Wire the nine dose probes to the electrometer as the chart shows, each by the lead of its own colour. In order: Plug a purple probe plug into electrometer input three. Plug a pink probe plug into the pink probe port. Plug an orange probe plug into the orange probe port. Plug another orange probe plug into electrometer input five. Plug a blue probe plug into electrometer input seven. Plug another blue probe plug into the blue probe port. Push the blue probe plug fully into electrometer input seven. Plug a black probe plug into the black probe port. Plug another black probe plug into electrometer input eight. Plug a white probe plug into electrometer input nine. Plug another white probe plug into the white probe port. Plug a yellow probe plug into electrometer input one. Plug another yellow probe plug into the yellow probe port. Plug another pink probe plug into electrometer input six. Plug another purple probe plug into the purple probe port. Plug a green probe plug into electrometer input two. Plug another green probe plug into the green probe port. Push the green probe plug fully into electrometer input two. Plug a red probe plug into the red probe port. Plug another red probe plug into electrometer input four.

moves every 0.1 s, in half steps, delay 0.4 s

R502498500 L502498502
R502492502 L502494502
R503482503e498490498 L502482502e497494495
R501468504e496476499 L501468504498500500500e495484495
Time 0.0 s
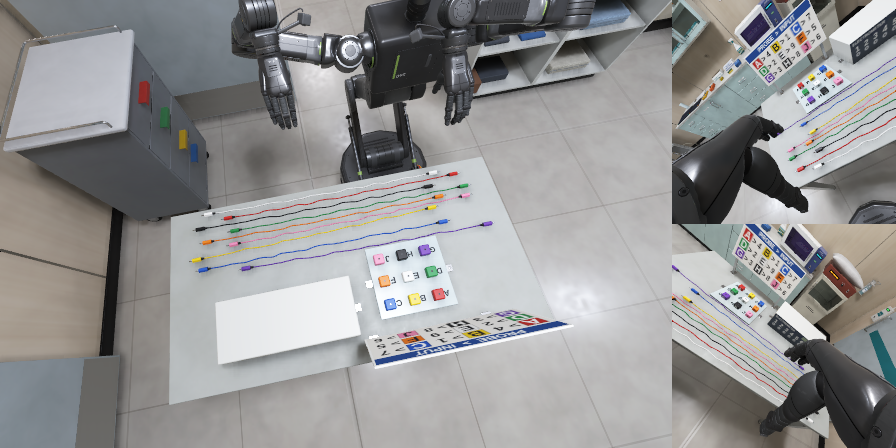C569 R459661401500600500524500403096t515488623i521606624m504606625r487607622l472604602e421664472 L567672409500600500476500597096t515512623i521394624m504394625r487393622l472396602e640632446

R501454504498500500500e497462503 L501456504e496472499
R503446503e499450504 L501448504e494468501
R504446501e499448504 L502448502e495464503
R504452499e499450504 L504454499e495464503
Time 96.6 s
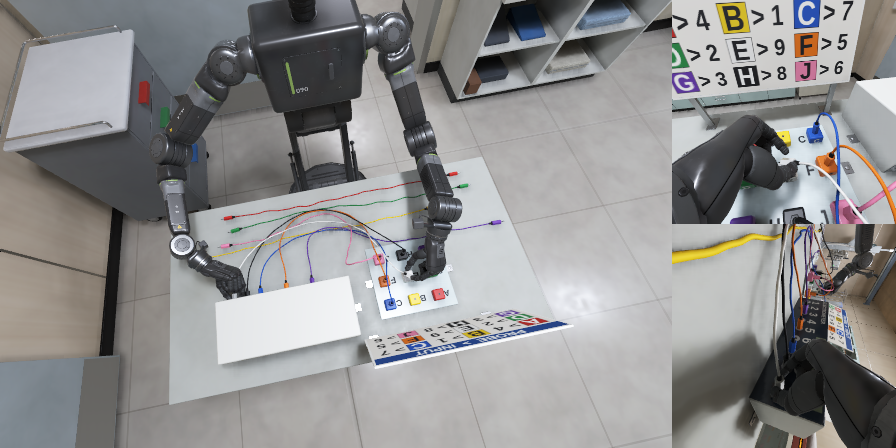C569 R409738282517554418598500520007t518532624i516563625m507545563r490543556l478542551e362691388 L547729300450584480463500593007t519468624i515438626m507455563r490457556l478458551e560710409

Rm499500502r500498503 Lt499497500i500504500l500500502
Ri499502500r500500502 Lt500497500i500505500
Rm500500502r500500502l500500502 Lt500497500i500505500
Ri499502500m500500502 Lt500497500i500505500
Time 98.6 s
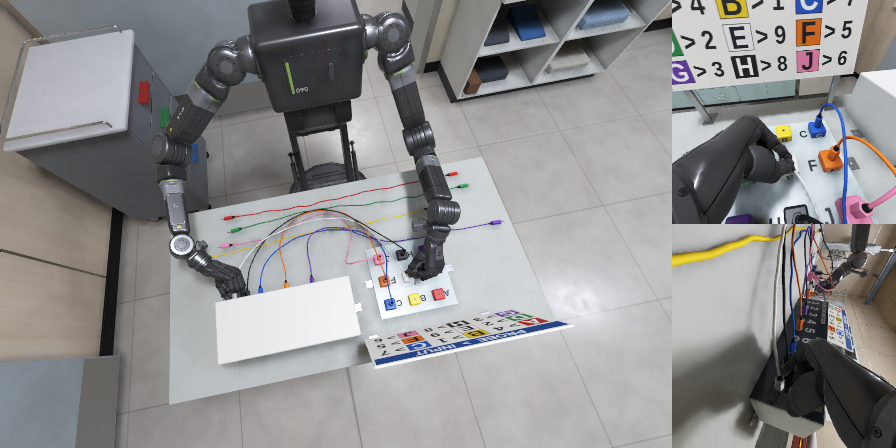C569 R408738282517554418598500520013t515527624i515567626m506544574r490540566l479539560e362690388 L548735301449584480463500593000t515461625i517450625m506457569r490459561l479460556e559711410

Lt500490498
Lt500492498i499500500m500500501
L501526504t500495499i499497501m500500502r500500502l500501501
L501512504m500500503l500501502
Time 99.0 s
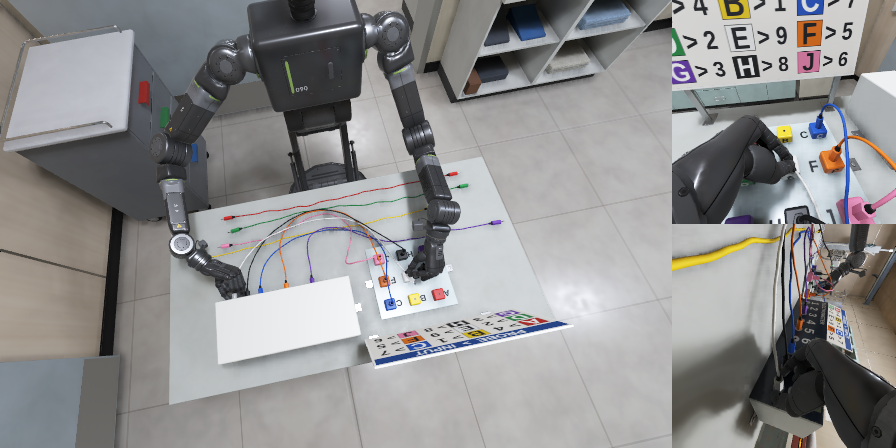C569 R408738283517554418598500520013t515527624i515567625m506544574r490540566l479539560e362690388 L548735300449583478463502593000t515463625i518453624m506456570r490459562l479460556e559711410

L501496504t500495499l500500502
L500478502503504495500t500499499i499495501m500500502r500500502l500500502
L500462498498506489500t500507500i498490501
L500466500494512480500t500512499i498486500m500500501
L498480502492518472500m500500501r500500501
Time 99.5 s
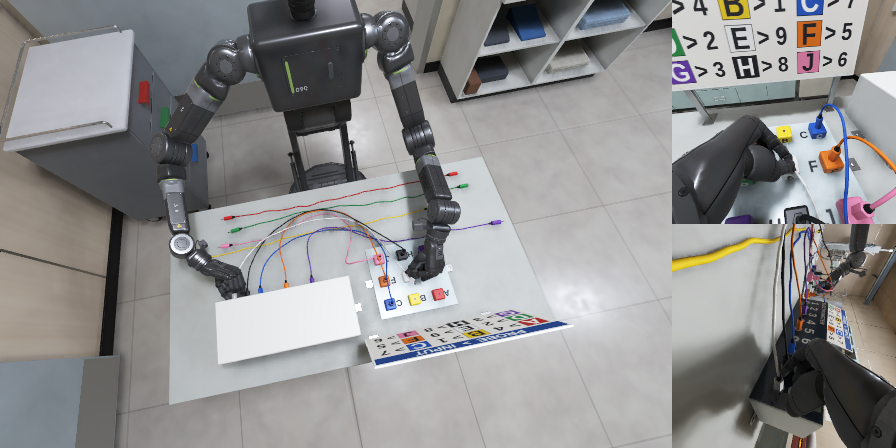C569 R408738283517554418598500520013t515527624i515567625m506544574r490540566l479539560e362691388 L548735300449583478463502593000t515462626i517452625m506456571r490459563l479460557e559711410

L498488502491520467500
L498490502491520467500
L497490504491522467500
L497490504491522467500
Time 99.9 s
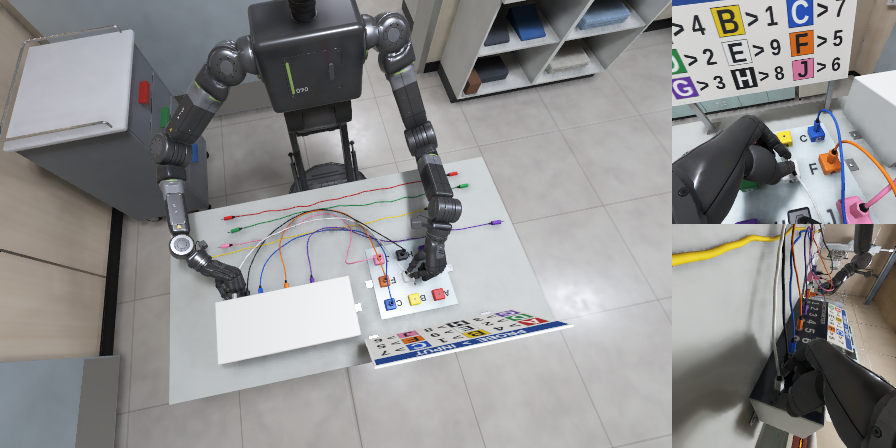C569 R408738282517555418598500520013t515527624i515566625m506544574r490540566l479539560e362690388 L548730300455587480468505595002t515466625i516443627m506456573r490459565l478461559e561710409

Ri500502501 L498492502491520467500
L498492502490520469500
L497494504492520470500
L497494504492520468500
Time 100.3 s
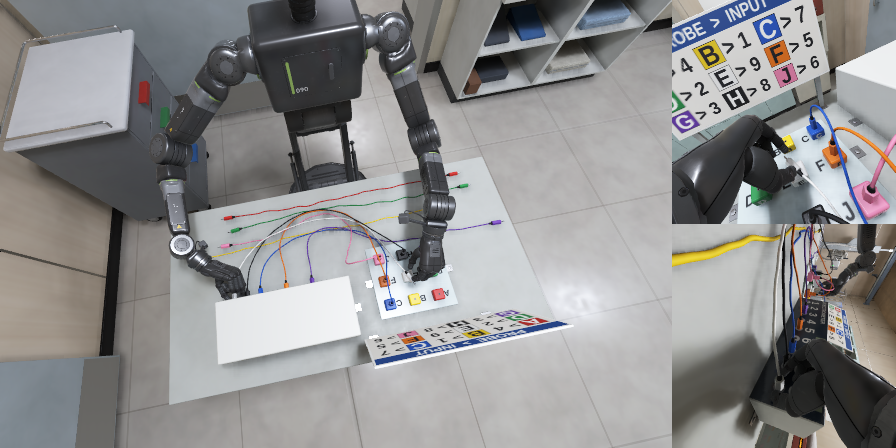C569 R408738282517554418598500520013t515527624i515566625m506544574r490540566l479539560e362690388 L548728300474594479485517597012t515472624i515435626m506456574r490459566l478461559e563709409

L497492504491522467500
L497492504490522469500
Ri499501500 L497494504490520469500
L498494502490520469500
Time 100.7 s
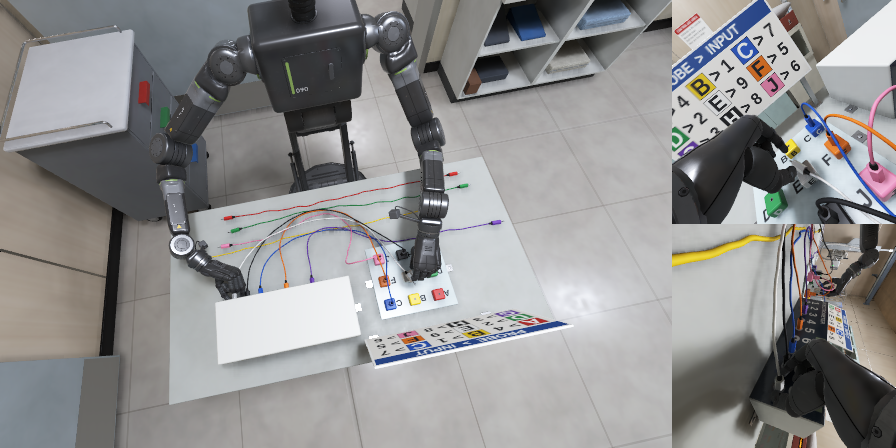C569 R408738282517554418598500520013t515527624i515567626m506544574r490540566l479539560e362690388 L548727300494597476505525597012t515472624i515434626m506456574r490459566l478461559e566707410

L499494504491520467500
L497494504491520467500
L499496504491520467500
Ri500501499 L499494504490522469500
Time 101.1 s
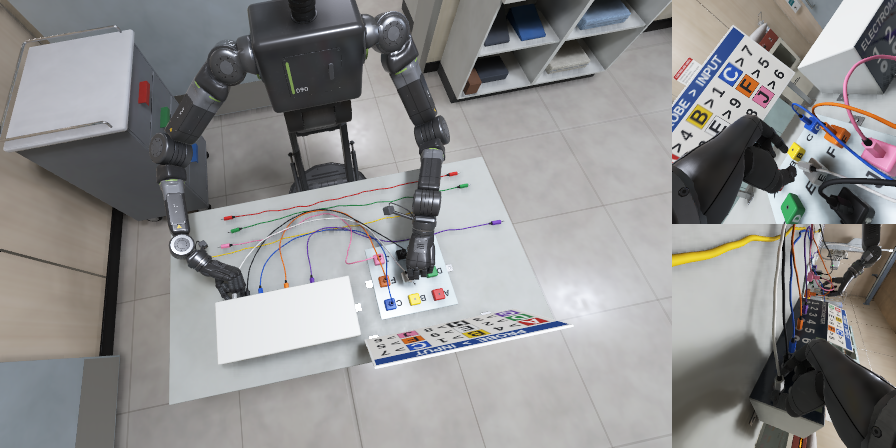C569 R408738282517554418598500520013t515527624i515567626m506544574r490540566l479539560e362690388 L547726300513594468527528592012t515472624i515434626m506456574r490459566l478461559e569706410

L499494504492522470500
L499496504492520468500
L499496504491520467500
L500494502490520469500
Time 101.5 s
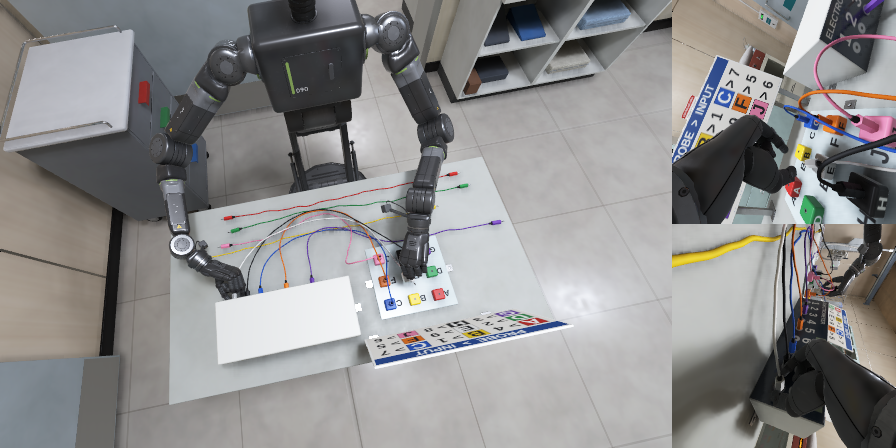C569 R408738282517555418598500520013t515527624i515567626m506544574r490540566l479539560e362691388 L547725300528587460544525586012t515472624i515434626m506456574r490459566l478461559e572704411

Ri500502501 L500496502490520469500
L500498502490520469500
Ri500502501 L502502502493518474500
L502504502494514478500
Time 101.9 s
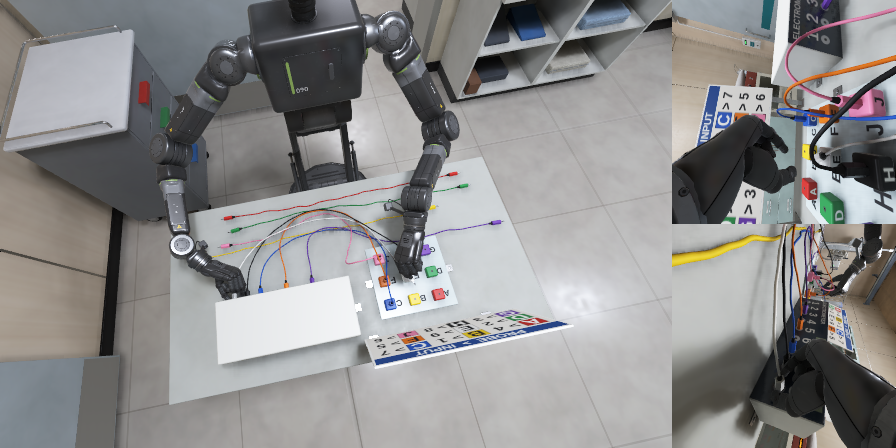C569 R408738282517554418598500520012t515527624i515565625m506544575r490540566l479539560e362691388 L547723300542574448564516575012t515472624i515434626m506456574r490459566l478461559e575703413

L502504502495510485500
L501502504496506489500
hold
hold
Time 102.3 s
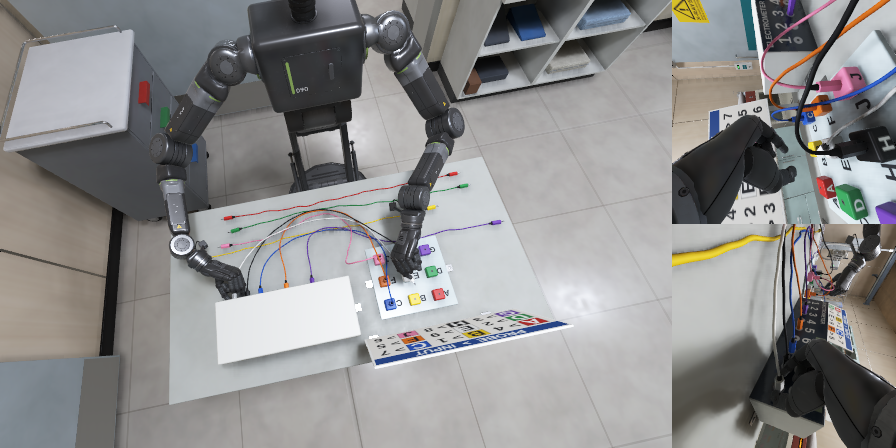C569 R408738282517554418598500520013t515527624i515566625m506544575r490540566l479539560e362691388 L547723299548560437577505564012t515472624i515434626m506456574r490459566l478461559e578700413

Ri499502500
hold
L502500502t500499500
L502512500504502503500
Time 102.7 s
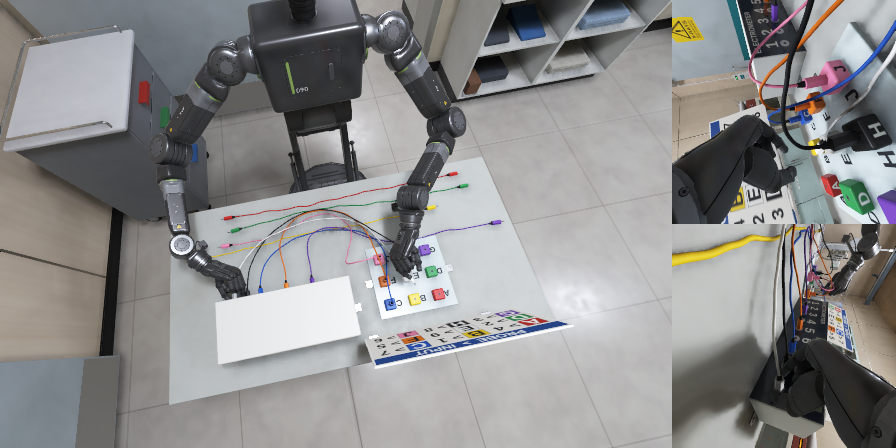C569 R408738282517554418598500520013t515527624i515566625m506544575r490540566l479539560e362690388 L547723300550554433580500560012t515472624i515434626m506456574r490459566l478461559e579700414

L502526500505502505500
L504538501507500506500
L502546502509500506500
L502542500507500506500
L502534500
L502526502
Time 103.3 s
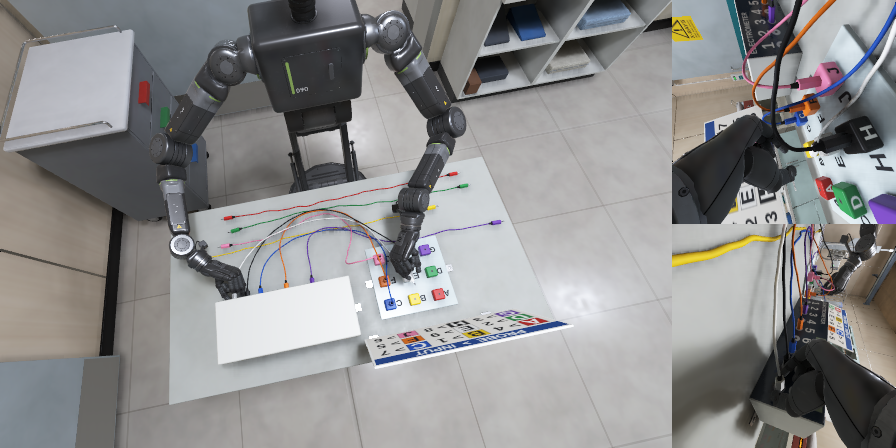C569 R408738282517554418598500520013t515527624i515566625m506544575r490540566l479539560e362691388 L547727299548557434581500559011t515472624i515434626m506456574r490459566l478461559e579700414

L501520504500500500500
Ri500502500 L504512503
L506508501t500501500
L506506501
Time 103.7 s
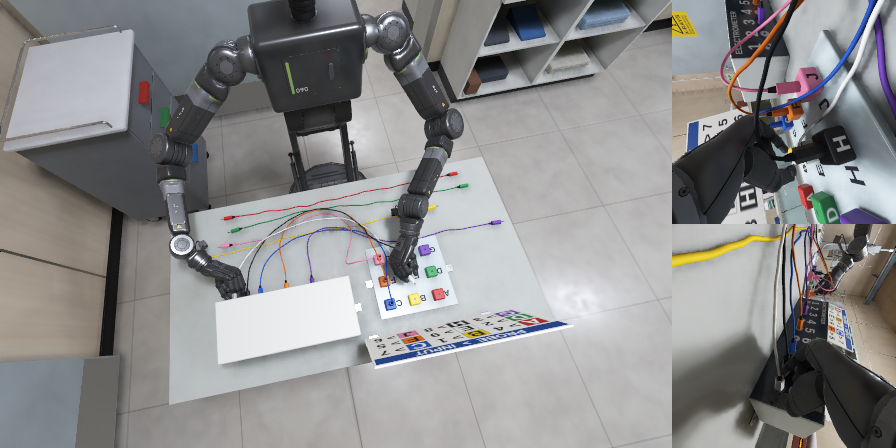C569 R408738282517554418598500520013t515527624i515566625m506544575r490540566l479539560e362690388 L547736299547562437580500559011t515471624i515434626m506456574r490459566l478461559e577701413

Ri500502501
Lt500498500i500504499
Lt500495500i501507500
Li501506500
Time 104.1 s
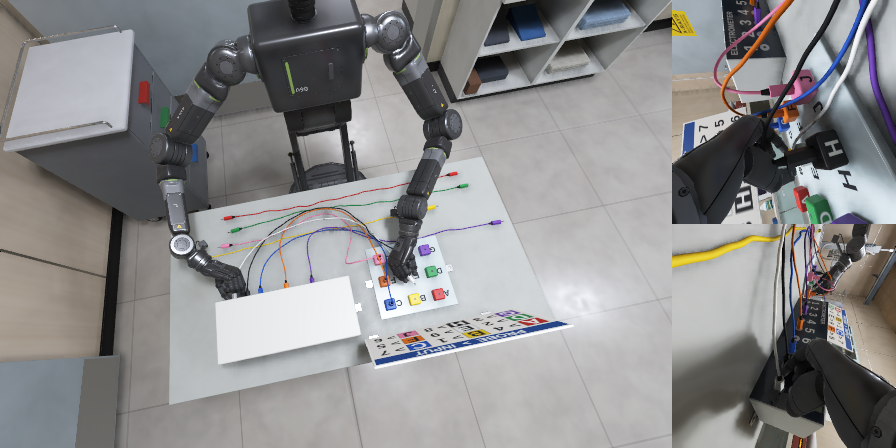C569 R408738282517554418598500520013t515527624i515566625m506544575r490540566l479539560e362691388 L547738299546562437580500559011t515472624i515434626m506456574r490459566l478461559e577702413

Lt500496500i501505500
Lt500496500i500506500
Lt500498500i500501500
Ri500501500 Lt501495499i501507498
Lt501488496i502513495m500500497r500500497l501500498
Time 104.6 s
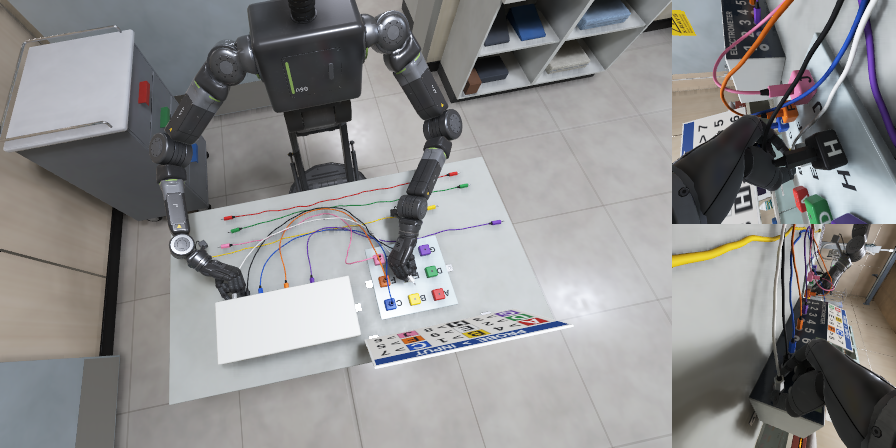C569 R408738282517554418598500520013t515527624i515567626m506544575r490540566l479539560e362690388 L547738299546562437580500559005t515468624i516440626m506456574r490459566l478461559e577702413

Lt502484495i503517494
Lm500500497l501499497
Lm500500497r500500497
Ri500501499 Lm500500497l500500498
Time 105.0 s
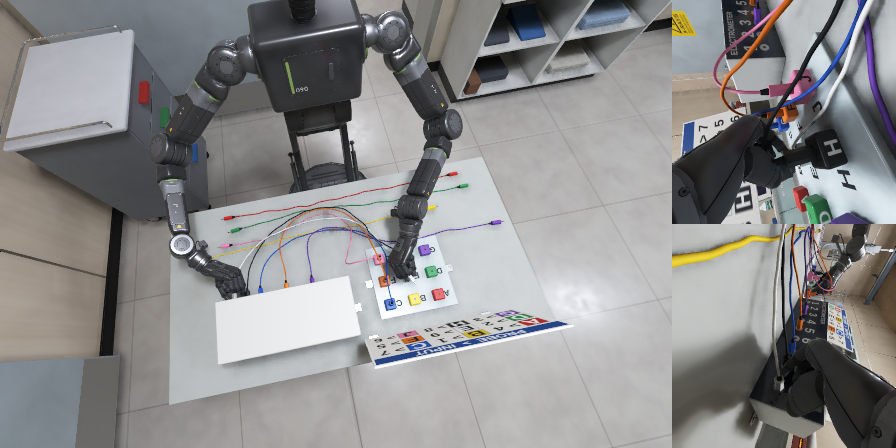C569 R408738282517554418598500520013t515527624i515567626m506544575r490540566l479539560e362690388 L547738299546562437580500559003t515467625i516442626m506456574r490459566l478461559e577702413

Lm500500497r499500497l500500498
Lm500500498
L504502503t501490497i501510496m500501500r499500500l501500500
Ri499502501 L505500503500500500500t501499499i500500499m500500502r500500502l501501502
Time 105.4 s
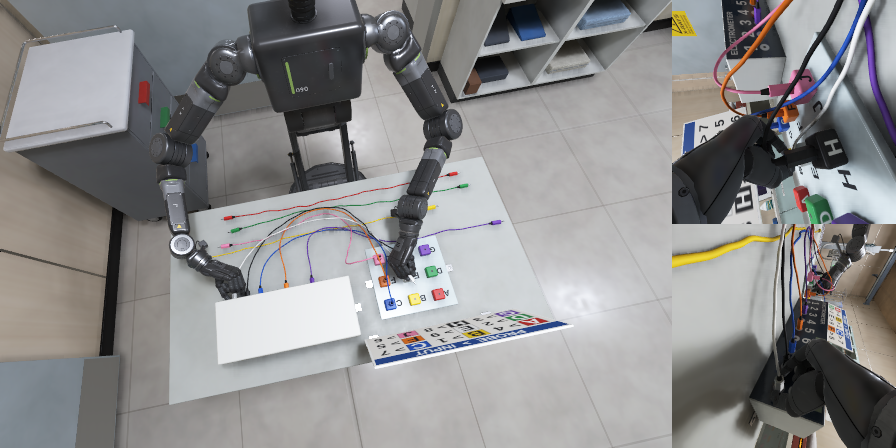C569 R408738282517554418598500520013t515527624i515566626m506544575r490540566l479539560e362691388 L547737299546562437581500559001t515466624i516444626m506456571r491459563l479460556e577702413

L506498501509500506500t500505500i499492500l500501504
Ri499503501 L506498499518500514500t500506500i499491500m500500502r500500502
L504500499514500511500t500506500i499492500m500500502r500500502l500500503
L504500501i499496500m500500502r500500502
L502500502t501501500i500499500m500500502r500500502
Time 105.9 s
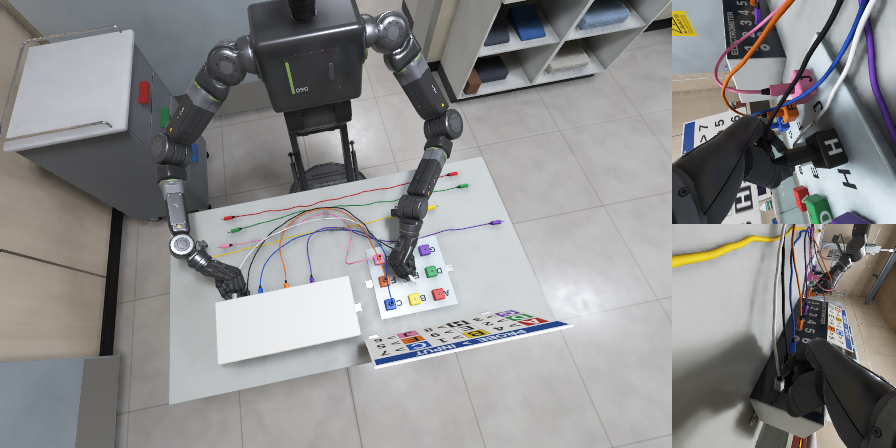C569 R408738282517554418598500520013t515527624i515566625m506544575r490540566l479539560e362691388 L547737299546563438581500559002t515466624i516443625m506456569r490460562l479461556e577702414

Lt500499500i500501500m500500502r500500502
hold
Lt500495500i500505500m500500502
hold
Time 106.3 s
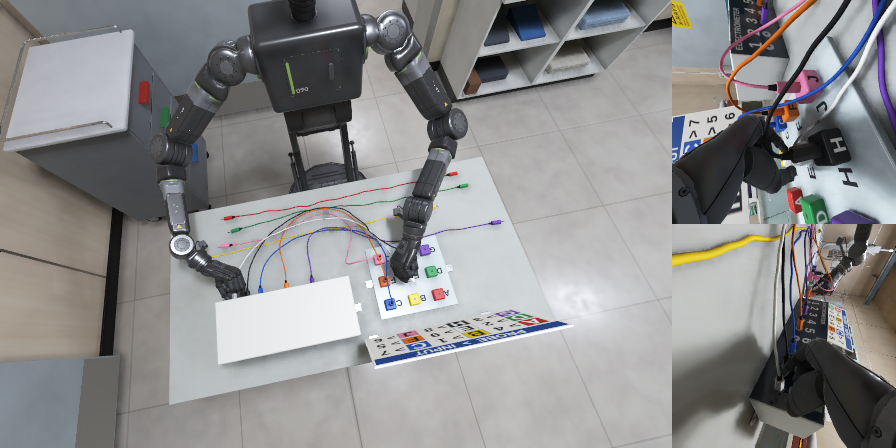C569 R408738282517555418598500520013t515527624i515566625m506544575r490540566l479539560e362690388 L548738299542571443580500559012t515472624i515434625m506456572r490460564l479461559e579698411

Li500505500
Lt500497500i501505500
Lt500496500i501506500
Ri500502501 Lt500499500i500503499
L502500502t501494498i501507497m500500498r500500499l500500499
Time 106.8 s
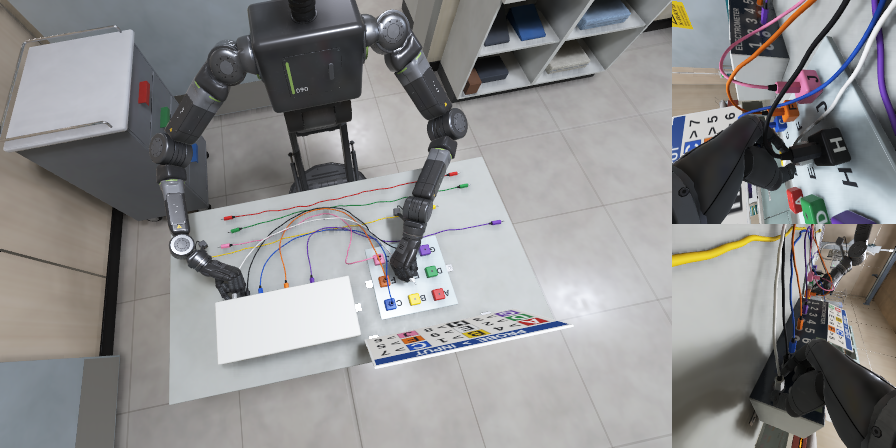C569 R408738282517554418598500520013t515527624i515566625m506544575r490540566l479539560e362691388 L548738299542571443580500559007t515469624i515438626m507456574r490460566l479461559e579698411

Lt501490496i502511495m500500497r500500497l500500497
Ri500501500 Lt501492497i501507497l501500497
Lt501495499i501505499m500500497r500500497
Lt501495499m500500497r500500497l501499498
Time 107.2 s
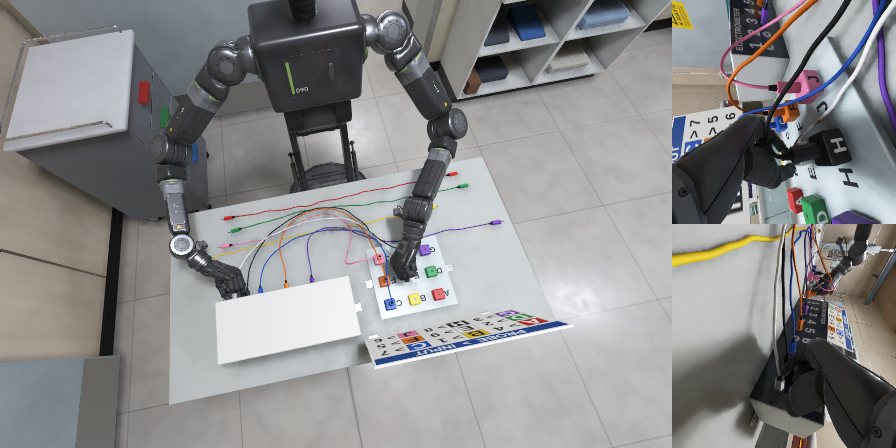C569 R408738282517554418598500520013t515527624i515567626m506544574r490540566l479539560e362690388 L547738299542571443581500559005t515468625i516440626m507456575r490460566l479461559e579698411

Ri500501500 Lm500500497l500500498
Lt501493498i501506498m500500497r500500497l500500498
L502492502t501489497i501509497m500500497r500499497l500500498
L502480502t502487496i502511496m500500497l500499498
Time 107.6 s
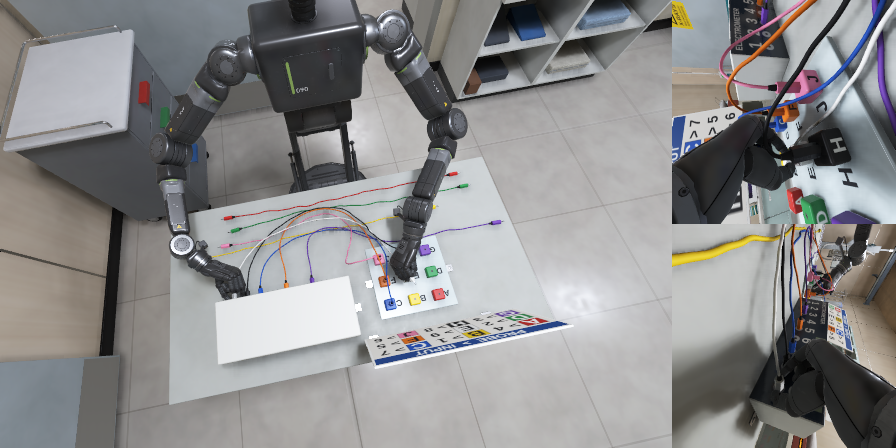C569 R408738282517554418598500520013t515527624i515567626m506544574r490540566l479539560e362690388 L547738299542571443581500559004t515467624i516441625m507456571r490460562l479461556e579698411

Ri500501499 L502466500501498504500t501489497i501509497m500500497r500499498l500499498
L502464500502494511500t501495498i501505498m500500497r500499498
L502468500505490517500l500499499
L504476501507484524500r499499499
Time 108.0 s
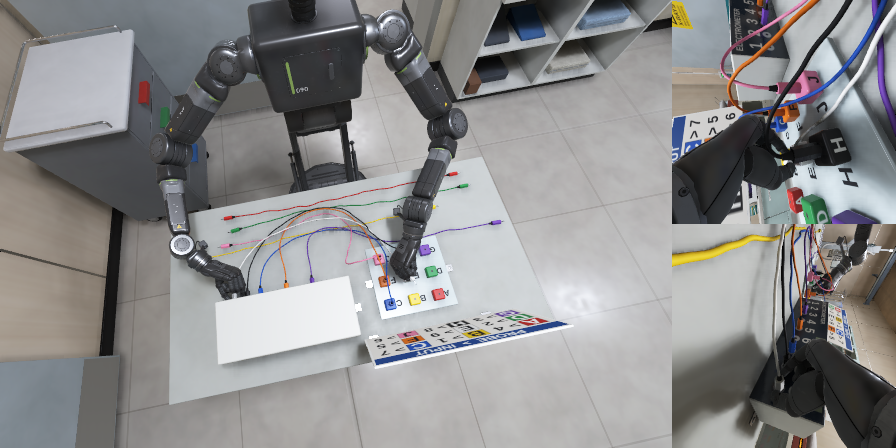C569 R409738282517554418598500520013t515527624i515566626m506544574r490540566l479539560e362691388 L547737300542571443581500559003t515466624i516442625m507456567r490460559l479460554e579698411

Ri500502501 L504480499508482528500r499499500
L504484501508480530500
L504486501508480530500
Ri500502501 L504488501508480530500
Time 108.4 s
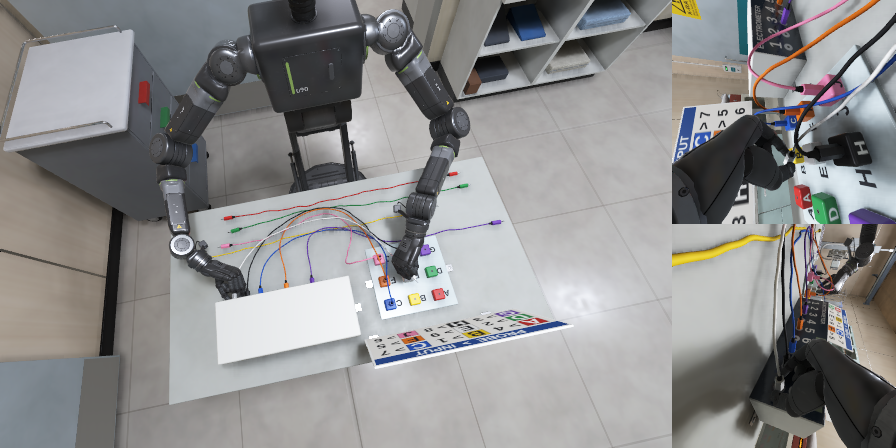C569 R408738282517554418598500520012t515527624i515565624m506544575r490540566l479539560e362691388 L547731299538576447577505564003t516467624i516441625m507456564r490459557l478459552e580696410

L504486499508480530500
L504486501508480530500
Ri499502500 L504486501508482530500
L506486501508482530500
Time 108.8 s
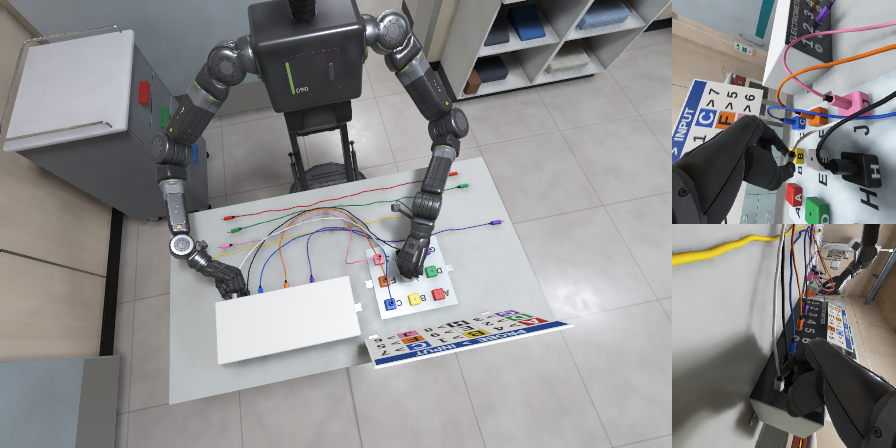C569 R408738282517554418598500520013t515527624i515566625m506544575r490540566l479539560e362691388 L548729299529585456566515573003t516467624i516441625m507456564r490458557l478459552e579697409

L506486501508480530500
L506488501508480530500
L504488501508480530500
L504488503508480530500
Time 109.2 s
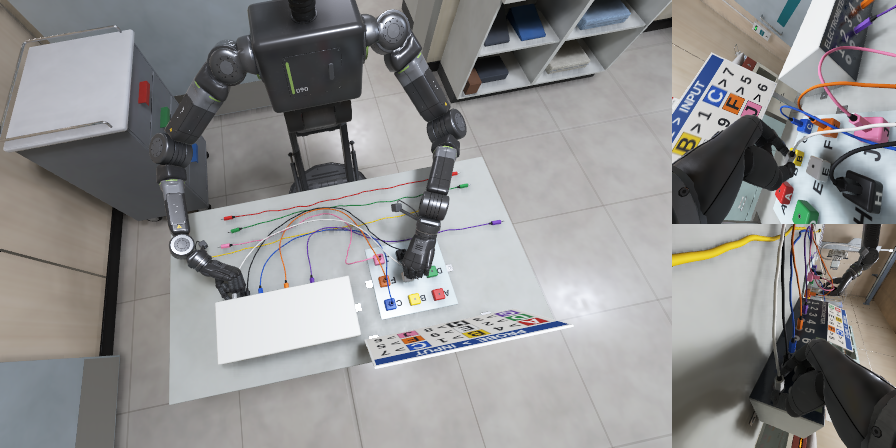C569 R408738282517555418598500520013t515527624i515566626m506544574r490540566l479539560e362690388 L547726299512593466548524584003t516467624i516441625m507456564r490458557l478459552e578698409

L505488503508482530500
L505488503508482530500
L505492503508480530500
Ri500501500 L505496503508480530500
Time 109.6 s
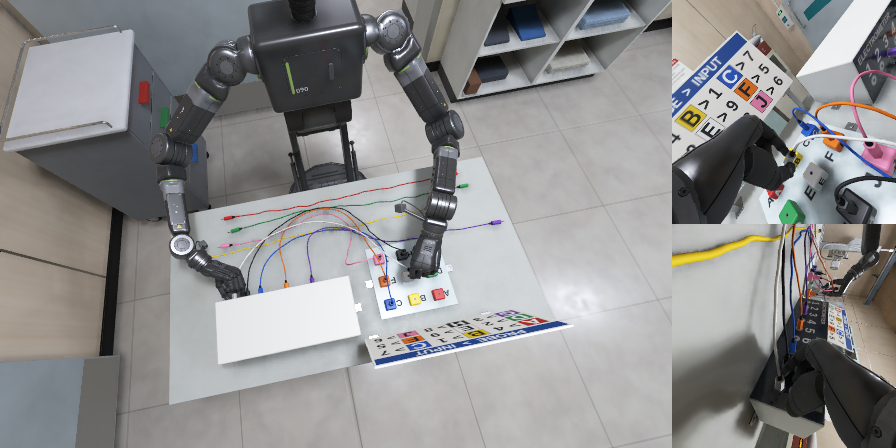C569 R408738282517555418598500520013t515527624i515566625m506544574r490540566l479539560e362691388 L548724299495596473529528592003t516467624i516441625m507456564r490458557l478459552e577699409

L505500505508480530500
L503504505508482530500e497506505
Ri500502500 L504508503508482530500
L505510503508480530500
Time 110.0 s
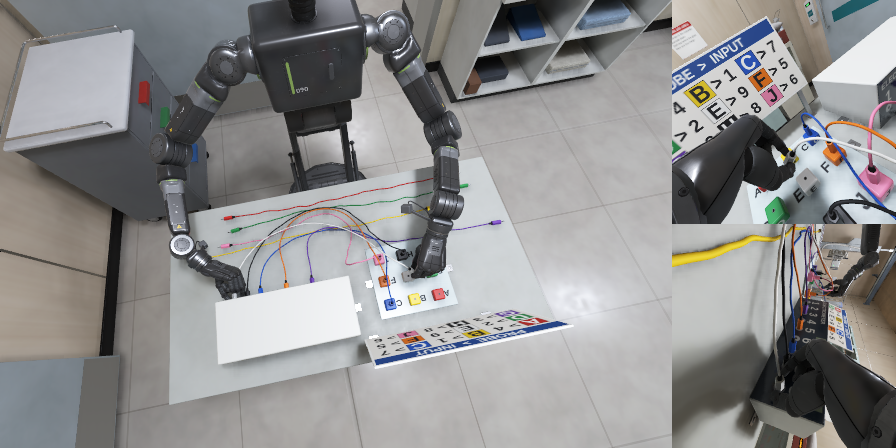C569 R408738282517555418598500520013t515527624i515566625m506544574r490540566l479539560e362691388 L548723300479595476512527596003t516467624i516441625m507456564r490458557l478459552e575700409

L505512503510480531500
L505510503508480530500
L505510503508482530500
L504512503508482530500
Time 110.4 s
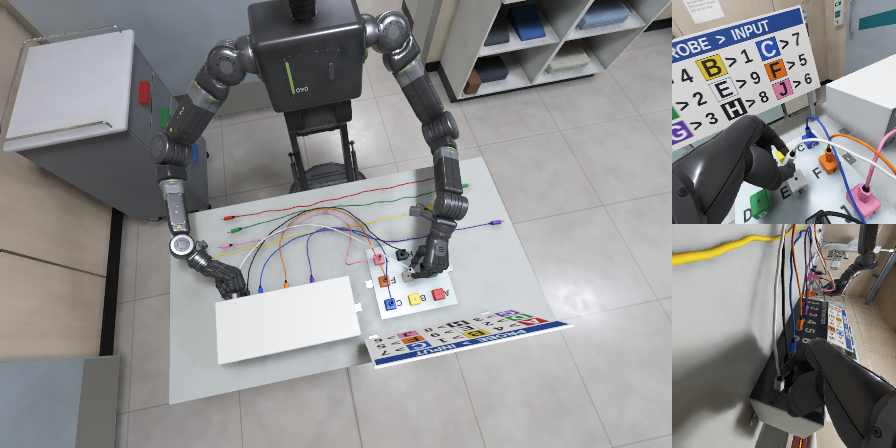C569 R409738282517554418598500520013t515527624i515566625m506544575r490540566l479539560e362690388 L548724300459589478490520598003t516467624i516441625m507456564r490458557l478459552e574702410

L504510503507482526500
L503510505507484524500
Ri500503501 L504512503505490517500
L502520502
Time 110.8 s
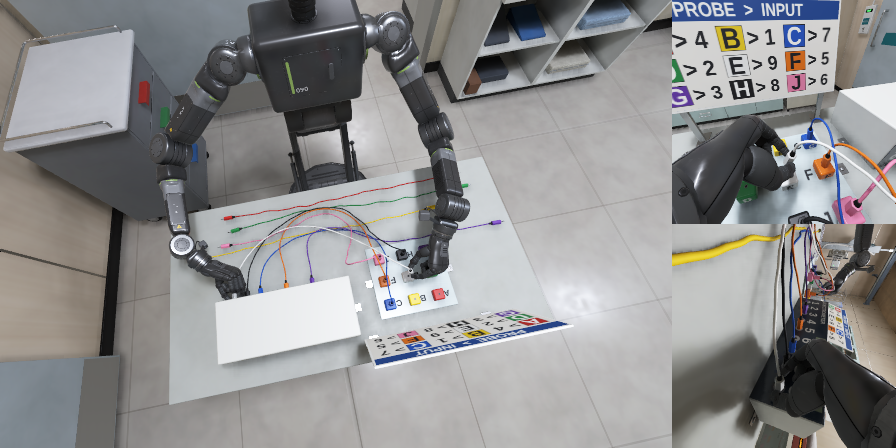C569 R408738282517554418598500520013t515527624i515566625m506544575r490540566l479539560e362690388 L548726300443579477473509596003t516467624i516441625m507456564r490458557l478459552e572705412

L502518502
hold
Ri499502500 L502500502
hold
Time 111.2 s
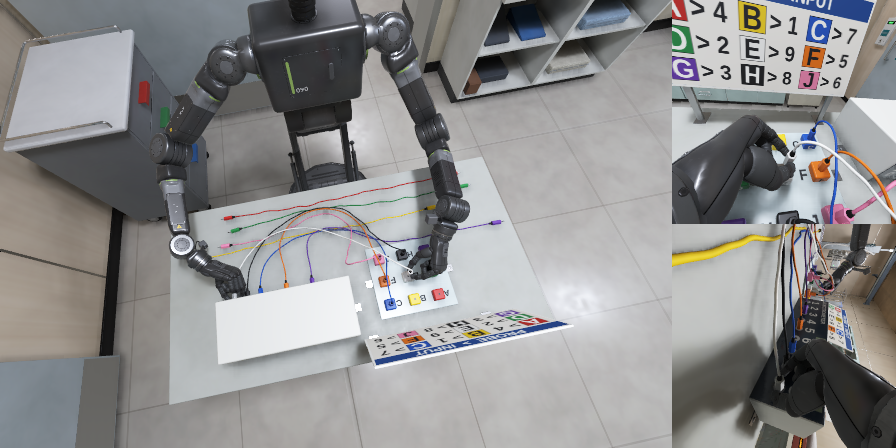C569 R408738282517554418598500520013t515527624i515566625m506544575r490540566l479539560e362690388 L548728300435571474464500593003t516467624i516441625m507456564r490458557l478459552e569707413

hold
Ri500502500 L504502501t501492498i501507498
L504506499t501491498m500499499r500499499l500500499
L502508500
L502508502t501492498i501508498
L502510502
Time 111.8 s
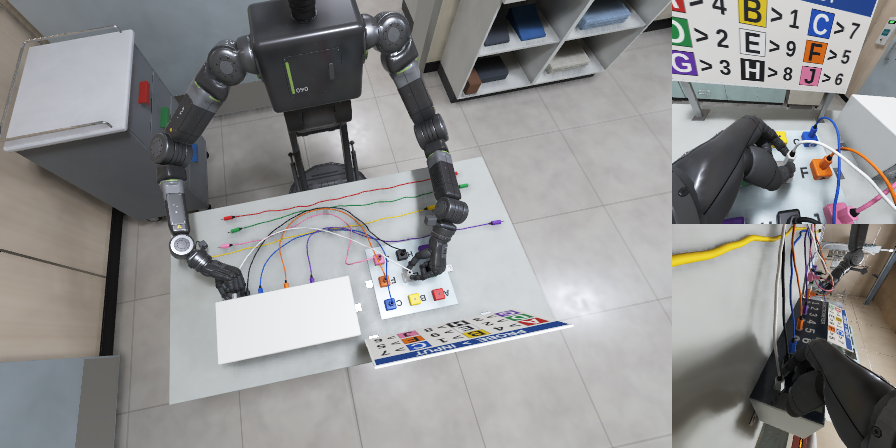C569 R408738282517555418598500520013t515527624i515566625m506544575r490540566l479539560e362690388 L548731300434571474463500593003t516467624i516441625m507456564r490458557l478459552e569708414

L502508502
hold
L500500502t500496499i501505498
Lt500494498i501507497
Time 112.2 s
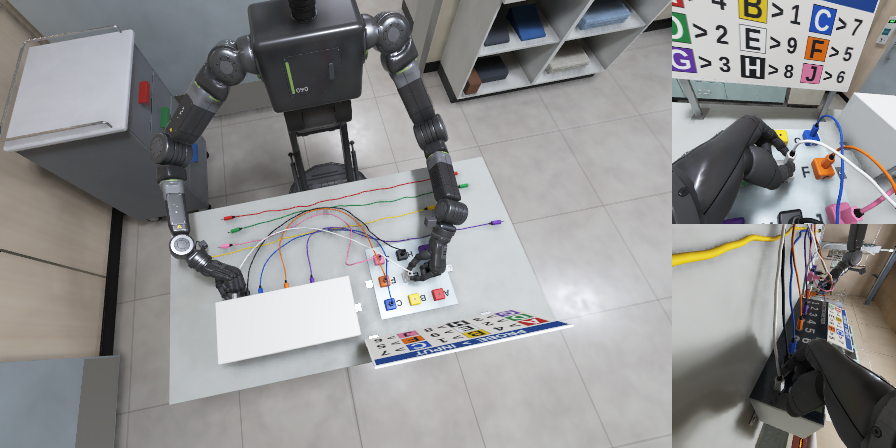C569 R408738282517554418598500520013t515527624i515566625m506544575r490540566l479539560e362690388 L548733300434571474463500593003t516466624i516441625m507455563r490457556l478459551e568708414

L502498502t499502502i500499502m499502511r500503510l501502509
hold
Ri499502501 Lt499501502
Lt499501501r500500502l500500502
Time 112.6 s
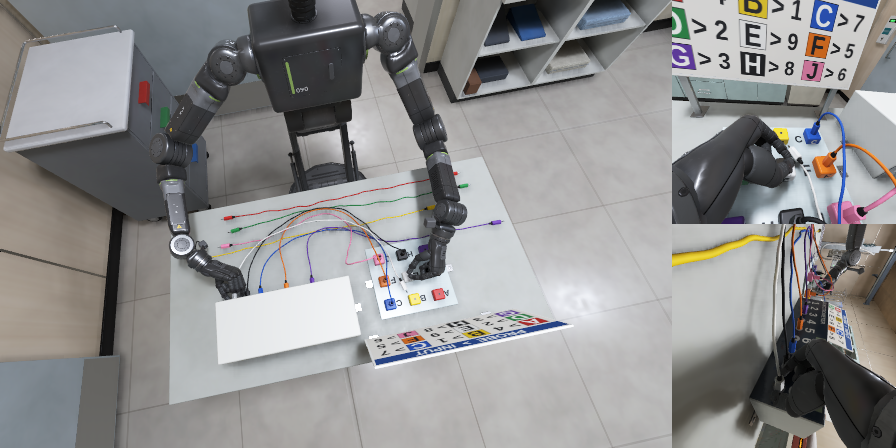C569 R408738282517554418598500520013t515527624i515566625m506544575r490540566l479539560e362690388 L548734300434571474463500593000t516460622i517448623m507455563r490457556l478459551e568708414

L502490502t499507500i498491500
L500480500498502498500t499509500i498490500
L500478500497508493500t500507500
Ri500501500 L500484500496516489500
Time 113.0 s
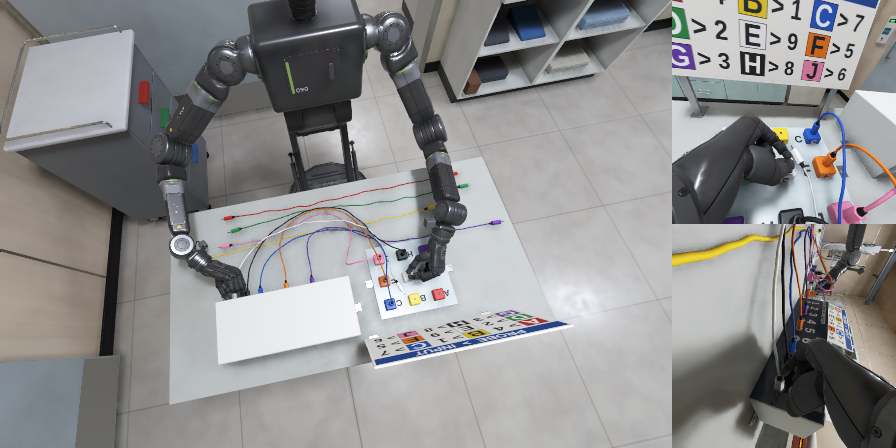C569 R408738282517554418598500520013t515527624i515566625m506544575r490540566l479539560e362690388 L548734300434571474463500593000t516462624i517447625m506457573r490460566l478461559e568708414

L500488498493522484500
L498486498492526482500
Ri500501499 L496484497490528480500i500499500
L497484495490530478500
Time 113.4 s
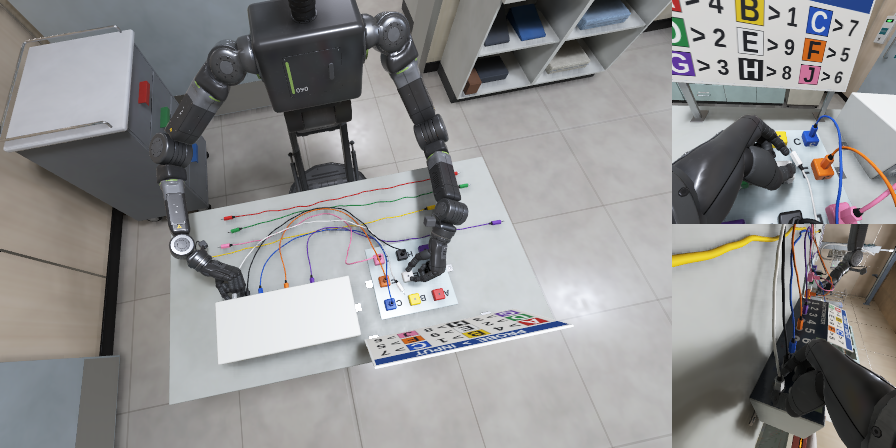C569 R408738282517554418598500520013t515527624i515567626m506544574r490540566l479539560e362690388 L548732300435572474465501593005t515468624i515439625m506457574r490460566l478461560e569707413

L496486497490530478500
L496486497490530478500
L495488497490530478500
L495488495490530480500
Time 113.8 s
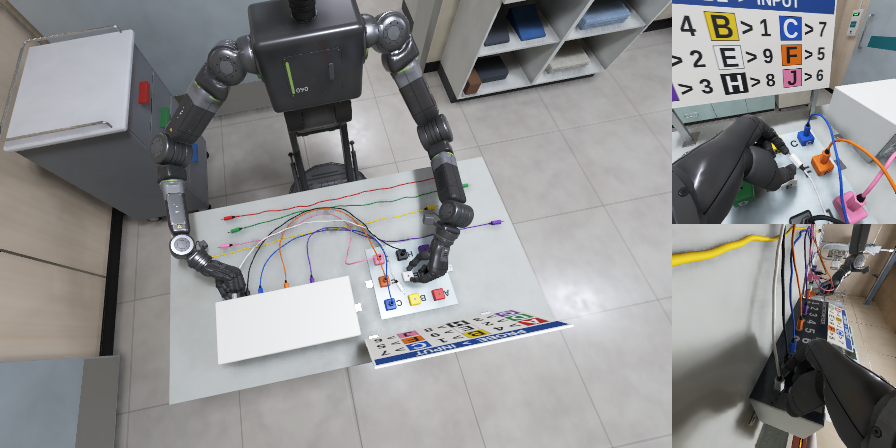C569 R409738282517554418598500520013t515527624i515566626m506544574r490540566l479539560e362690388 L548730299440578481481509598008t515470625i515437625m506457574r490460566l478461560e571704409

Ri500503501 L493488494492530480500
L495488495492528478500
L495490495490530478500
L495492495490530478500
